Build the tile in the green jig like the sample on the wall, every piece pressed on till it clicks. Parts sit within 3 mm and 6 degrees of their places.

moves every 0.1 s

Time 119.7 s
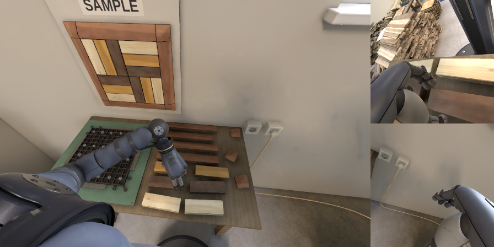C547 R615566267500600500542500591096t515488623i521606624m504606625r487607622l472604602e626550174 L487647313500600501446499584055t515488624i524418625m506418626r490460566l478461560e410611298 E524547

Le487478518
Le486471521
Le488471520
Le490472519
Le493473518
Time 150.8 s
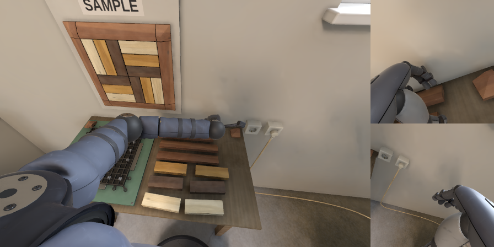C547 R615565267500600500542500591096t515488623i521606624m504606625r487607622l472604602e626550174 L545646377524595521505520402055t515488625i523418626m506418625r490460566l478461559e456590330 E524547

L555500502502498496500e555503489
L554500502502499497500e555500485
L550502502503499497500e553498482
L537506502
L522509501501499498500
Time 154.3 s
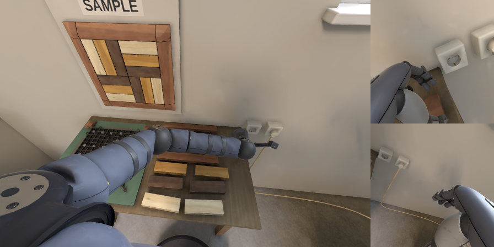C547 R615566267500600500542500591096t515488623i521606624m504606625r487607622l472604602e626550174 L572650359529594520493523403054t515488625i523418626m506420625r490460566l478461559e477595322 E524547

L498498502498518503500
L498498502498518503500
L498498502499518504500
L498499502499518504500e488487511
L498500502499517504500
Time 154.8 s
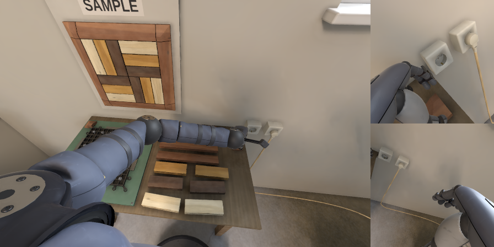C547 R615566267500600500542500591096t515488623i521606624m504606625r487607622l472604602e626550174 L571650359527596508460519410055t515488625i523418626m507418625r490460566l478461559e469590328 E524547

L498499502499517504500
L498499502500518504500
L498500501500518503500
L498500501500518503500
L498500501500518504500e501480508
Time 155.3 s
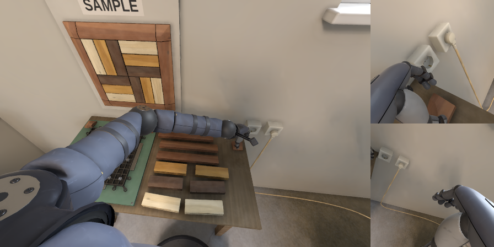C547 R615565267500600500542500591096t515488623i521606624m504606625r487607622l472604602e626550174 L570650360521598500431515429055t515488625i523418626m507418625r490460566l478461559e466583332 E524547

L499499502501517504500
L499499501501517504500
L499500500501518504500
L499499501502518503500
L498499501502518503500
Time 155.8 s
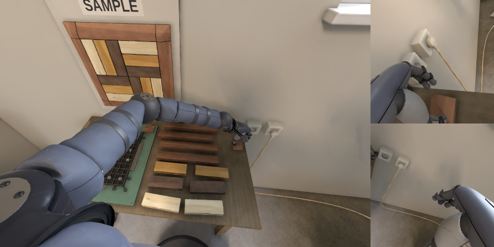C547 R615566267500600500542500591096t515488623i521606624m504606625r487607622l472604602e626550174 L569650360514599497411511455055t515488625i523418626m507418625r490460566l478461559e469573335 E524547

L498500502502517504500
L498500501502517503500
L499500500502518503500
L498500500503519503500
L499500500503518502500
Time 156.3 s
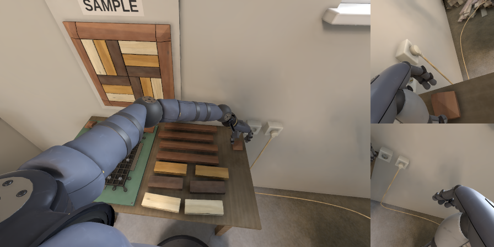C547 R615566267500600500542500591096t515488623i521606624m504606625r487607622l472604602e626550174 L568650361507600498401507487055t515488625i523418626m507418625r490460566l478461559e471575334 E524547

L498500500503517502500
L498500500502514502500
L499500500502510501500
hold
hold
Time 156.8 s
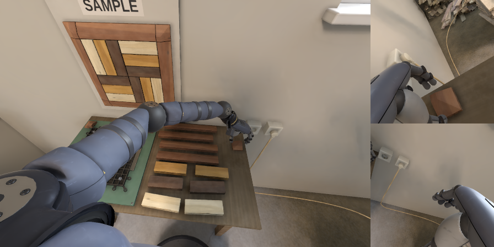C547 R615566267500600500542500591096t515488623i521606624m504606625r487607622l472604602e626550174 L567650361505600500400505505055t515488625i523418626m507418625r490460566l478461559e473579332 E524547

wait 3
L499499501
hold
hold
L500500500
hold
L500501499
L500507497500502500500
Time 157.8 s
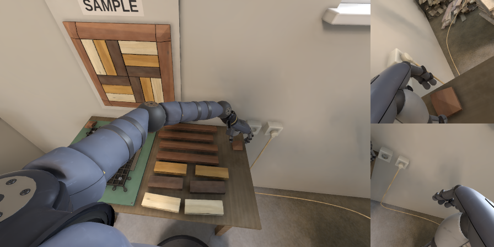C547 R615566267500600500542500591096t515488623i521606624m504606625r487607622l472604602e626550174 L567650361505600500400505505055t515488625i523418626m507418625r490460566l478461559e473579332 E524547

L499513495500504500500e504505497
L499516495
L500515499
L500514499
L499511500
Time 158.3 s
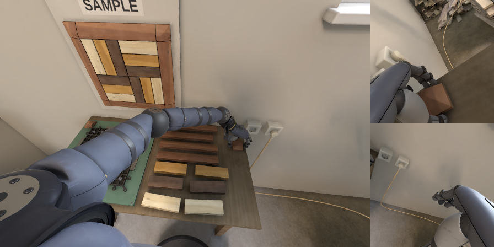C547 R615565267500600500542500591096t515488623i521606624m504606625r487607622l472604602e626550174 L567658360505600500400505508055t515489625i523418626m507418625r490460566l478461559e476583329 E524547

L499506500
hold
hold
L500504500t500491500i500508500m500508500
Lt500488500i500512500m500512500
Li500512500m500512500
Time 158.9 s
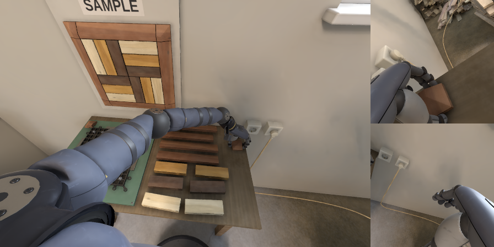C547 R615565267500600500542500591096t515488623i521606624m504606625r487607622l472604602e626550174 L567658360504600500400504508047t515487625i523425626m507425625r490460566l478461559e477583329 E524547

Lt500499500i500501500m499500500
Lt500495499i500501499m500500499r500500499
Lt500492499i500502499m500502499r500500497l501500497
hold
Lt500491499i500503499r500500497
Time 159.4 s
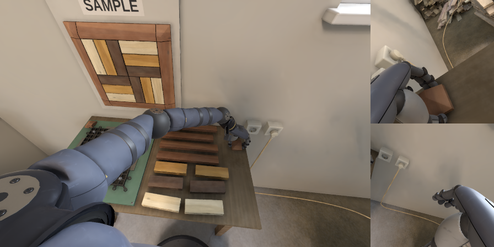C547 R615565267500600500542500591096t515488623i521606624m504606625r487607622l472604602e626550174 L567658360504600500400504508046t515487624i524426625m507426625r490460563l479461557e477583329 E524547

L500504500t500491499i500504499m500503499r500500497l500500498
Ll500500498
Lr500500497l500499498
L500500499500499500500l501499498
L499493499500496500500
L499489498500491499500t501491500i499503500r500499498l500499498
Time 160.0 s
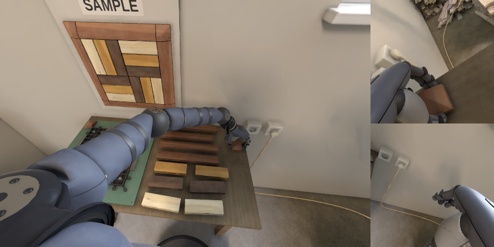C547 R615565267500600500542500591096t515488623i521606624m504606625r487607622l472604602e626550174 L567657359504600500400504506045t515486624i524426625m507426625r490460559l479460553e475582330 E524547

L497491497500486499500
L496497495500483500500
L496499495500481500500i500505499r500498499
L497500495500481500500e496481506
L497500494499481500500e498490504
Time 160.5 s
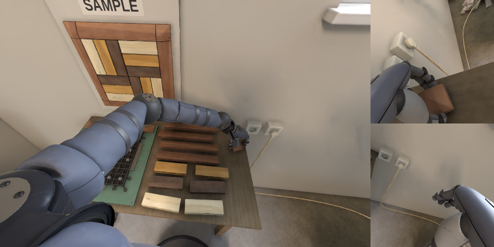C547 R615565267500600500542500591096t515488623i521606624m504606625r487607622l472604602e626550174 L565655358504600502403504475045t515486625i524426625m507426625r490458557l478459552e470573335 E524547

L497500494499481500500e495500501
L497500495500480500500e493506499
L497499496500480499500e494511498
L496500495500481499500e496511498
L496500495501481500500
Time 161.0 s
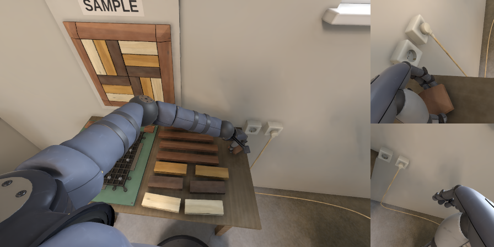C547 R615566267500600500542500591096t515488623i521606624m504606625r487607622l472604602e626550174 L563655355504600502418505443045t515486625i524426625m507426625r490457557l478459552e467576335 E524547

L496499493501481500500
L495499490500481500500
L492501488500481500500
L490502485500484500500
L489503484500489500500e498504499
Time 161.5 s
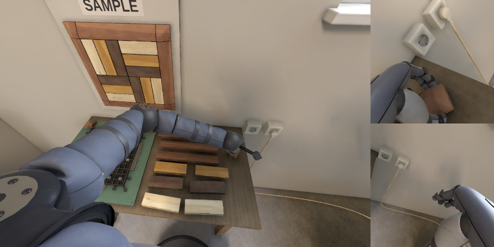C547 R615566267500600500542500591096t515488623i521606624m504606625r487607622l472604602e626550174 L560655349503600504441505419045t515486625i524426625m507426625r490457557l478459552e467582333 E524547

L491506487500494501500e498503499
L496508494
L499507498t501496500i500502500m500502500
L500503500t499500500i500501500m500501500
Lt500501500i500498500m500498500
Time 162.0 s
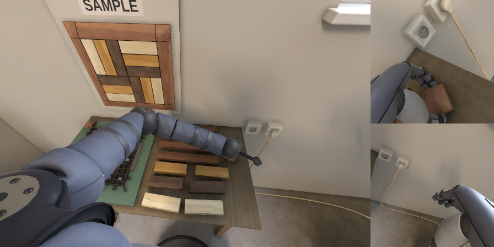C547 R615565267500600500542500591096t515488623i521606624m504606625r487607622l472604602e626550174 L557658346502600505446505416046t515486625i524426625m507425625r490457557l478459552e467583332 E524547

Lt500503500i500497500m500497500
Lt500504500i500496500m500496500
Lt500509500i500491500m500491500r500501502l500500502
Lr500502503
Lt500508499r500502504l500502505
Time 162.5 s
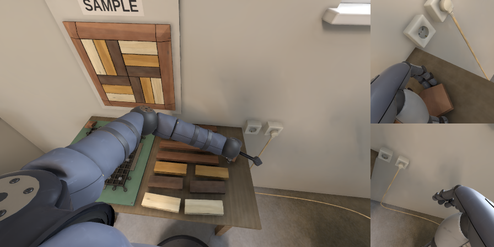C547 R615566267500600500542500591096t515488623i521606624m504606625r487607622l472604602e626550174 L557658346502600504446505416061t515493625i524416625m507416625r490458559l478459553e467583332 E524547

Lr500503504l500501503
Lr500502503l500500503
Lt500501500r500500502l501500502
Lt500499500r500500502l500500502
hold
Lt500498500r500500502l500500501
Lt500498500r500499502l501501501
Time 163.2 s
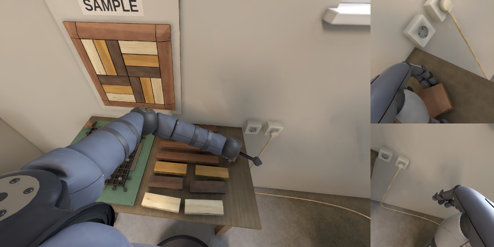C547 R615565267500600500542500591096t515488623i521606624m504606625r487607622l472604602e626550174 L557658346502600504446505416066t515496624i524415625m507415625r490461565l478460559e467583332 E524547

L500495501500501499500t500493500i500503500m499503500
L500486501500503500500t500497500i500501500m499500500
L500481500500507500500t500494500i500503500m500503500r500499499l500500499
L499484500499513500500t500492500i499505500m500505500r500500497l500500497
L499489500499517500500t500497500i500501500m500501500r499500500l500500501
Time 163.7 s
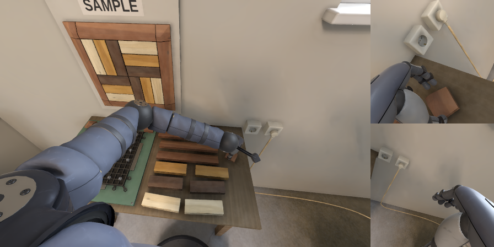C547 R615566267500600500542500591096t515488623i521606624m504606625r487607622l472604602e626550174 L557651346503600503434504425052t515487624i523420625m506419625r491460564l479461558e463579334 E524547

L499492500499518500500e491484507
L499495500499518501500m500499500r500500502l500500502
L500496500499518501500
L500498500499518501500
L499498500500518501500
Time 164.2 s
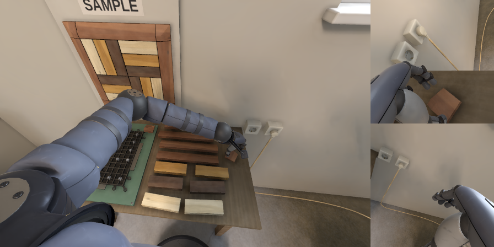C547 R615565267500600500542500591096t515488623i521606624m504606625r487607622l472604602e626550174 L557649346502600501413502451055t515488624i524418625m506418625r490460566l479461560e460571337 E524547

L499498500500518501500
L499499500499518500500
L500500499499518501500e506483502
L500499499500518501500
L500499500500518501500
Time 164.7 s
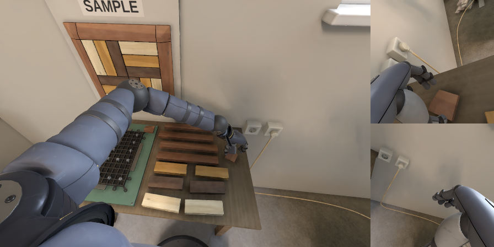C547 R615566267500600500542500591096t515488623i521606624m504606625r487607622l472604602e626550174 L557649345500600501402501482055t515488624i524418625m506418625r490460566l479461560e462564338 E524547

L499500500500517501500
L499499500500518501500
L499501500499518501500
L499500500499518500500
L499500499500519501500
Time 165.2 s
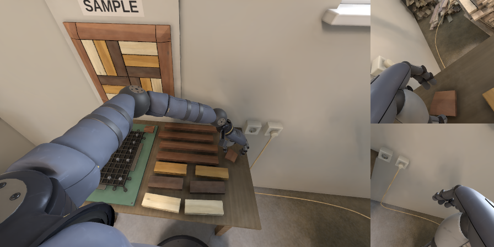C547 R615566267500600500542500591096t515488623i521606624m504606625r487607622l472604602e626550174 L556649345499600500401499515055t515488624i524418625m506418625r490460566l479461560e462569337 E524547

L500500499501519501500e506511497
L500501499500519501500
L500501499500518501500
L500501499500518500500
L499501499501515500500
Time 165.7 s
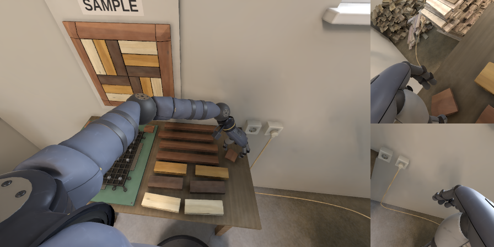C547 R615565267500600500542500591096t515488623i521606624m504606625r487607622l472604602e626550174 L556649345498600501412498547055t515488624i524418625m506418625r490460566l479461560e466574335 E524547

L499502499500511500500
L500501500500507500500
hold
hold
hold
L500508501500500501500
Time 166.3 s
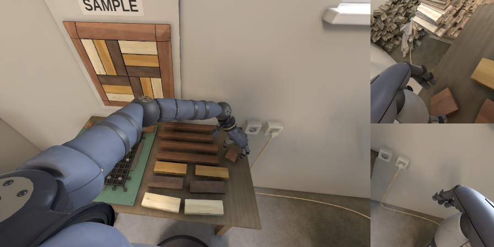C547 R615565267500600500542500591096t515488623i521606624m504606625r487607622l472604602e626550174 L556649345498600501416498554055t515488624i524418625m506418625r490460566l479461560e469576334 E524547

L500515502501501501500
L500518501
L501515500
L500513500e505505497
L499510500e504503498
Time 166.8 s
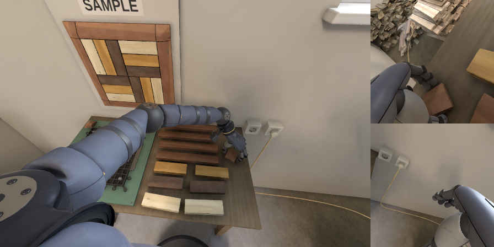C547 R615565267500600500542500591096t515488623i521606624m504606625r487607622l472604602e626550174 L556657345497600502417497555055t515488624i524418625m506418625r490460566l479461560e472580332 E524547

L500505500
Lm500499500
hold
Lt500495500i500504500m500504500
L499503500t500487500i500512500m500511500
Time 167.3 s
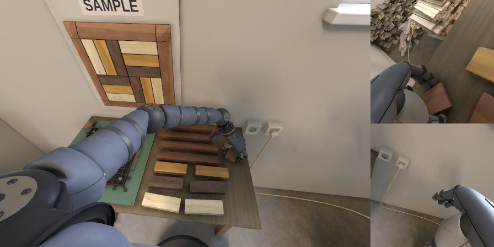C547 R615566267500600500542500591096t515488623i521606624m504606625r487607622l472604602e626550174 L557658345498600502417497555051t515486624i524420625m506421625r490460566l479461560e472580332 E524547

Li500512500m500511500
Lt500501500i500512500m500501500
Lt500496499i499499499m500501499r500500499l500500499
L498504501500500501500t501491499i499499499m500502499r500500497l501500497
L498502501
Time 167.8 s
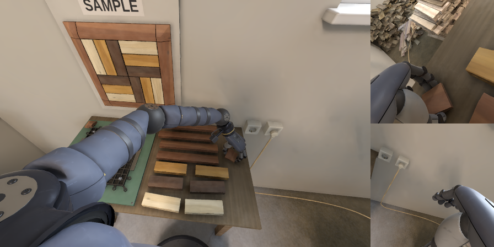C547 R615565267500600500542500591096t515488623i521606624m504606625r487607622l472604602e626550174 L557658345498600501416497555045t515484624i524423625m506423625r490460564l479461558e473581332 E524547

L499492501t501491499i499502500m500504500r500500497l501500497
L498481500r500500497l500500497
L492474497500499500500t500493499i500504500m500505499r500500497
L483475493500498500500r500500497l500499498
L469483488500496500500e459481512
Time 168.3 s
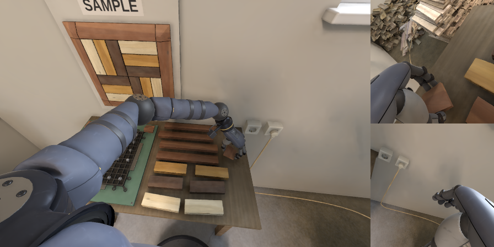C547 R615566267500600500542500591096t515488623i521606624m504606625r487607622l472604602e626550174 L551648343498600502415497553045t515483624i524422625m506423625r491460560l479460554e465575335 E524547

L457492484500495500500e450482510
L450498481500494500500r499499499l500499499
L450500480499494500500
L450500479499495500500
L451499480500495500500r500499499l500500499
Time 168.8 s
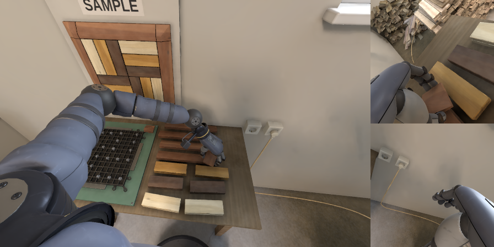C547 R615565267500600500542500591096t515488623i521606624m504606625r487607622l472604602e626550174 L525647333498600502410497544045t515483624i524423625m506423625r490459559l478459553e437567337 E524547

L451499480500494501500e452488490
L450500480499494501500e454487487
L450500480499495500500
L450500480500495500500
L450501480500494501500
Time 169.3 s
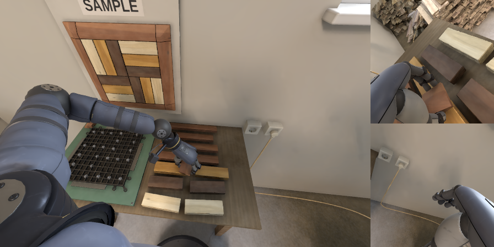C547 R615566267500600500542500591096t515488623i521606624m504606625r487607622l472604602e626550174 L498647323497600502406497534045t515483624i524423625m506423625r490459558l478459552e410562329 E524547

L451500480499494500500
L451500480499495500500
L451500481500495501500
L450500481500494501500
L450500480500494500500
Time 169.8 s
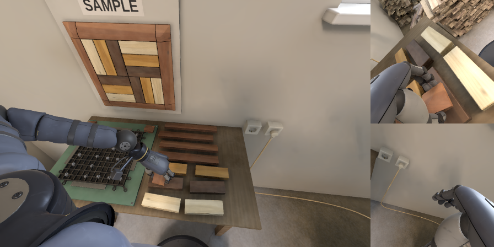C547 R615566267500600500542500591096t515488623i521606624m504606625r487607622l472604602e626550174 L471647313497600502403497523045t515483624i524423625m506423625r490459558l478459552e386558309 E524547

L451500480499494500500
L451500480499495500500
L452500481500495500500e476485445
L455500482500495501500e481488447
L464500486500496501500
